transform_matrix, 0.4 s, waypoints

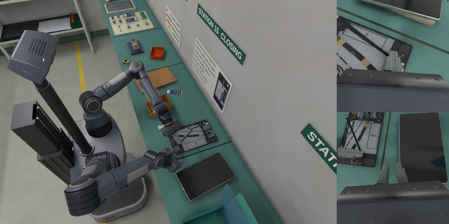R 438 -275 907, 62 14 -77, 21 -98 0, 18. L 488 -133 830, 25 -67 -70, -94 -35 0, 0. Base. Camera 248 -677 1897, 19 58 -80, 95 -32 -1
right matrix: 0.752 0.211 0.625 0.438 0.161 -0.977 0.136 -0.275 0.639 -0.002 -0.769 0.907; gripper: 0.018
left matrix: 0.242 -0.937 0.252 0.488 -0.657 -0.350 -0.668 -0.133 0.714 -0.004 -0.700 0.830; gripper: 0.000
base: 0.000 0.000 0.000

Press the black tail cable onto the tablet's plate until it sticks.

right matrix: 0.752 0.258 0.606 0.432 0.201 -0.966 0.162 -0.296 0.627 0.000 -0.779 0.909
left matrix: 0.316 -0.909 0.270 0.521 -0.702 -0.416 -0.578 -0.134 0.638 -0.007 -0.770 0.825
